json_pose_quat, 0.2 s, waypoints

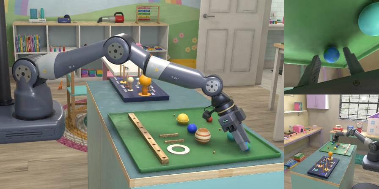R 737 -422 30, 43 -37 -82, 65 76 0, 46. Base. Camera 104 -1400 523, 26 92 -29, 97 -26 3
{"arm": {"position": [0.737, -0.422, 0.030], "rotation": [0.278, 0.330, 0.896, -0.102], "gripper": 0.046}, "base": [0.000, 0.000, 0.000]}

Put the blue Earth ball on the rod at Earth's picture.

{"arm": {"position": [0.738, -0.421, 0.024]}}
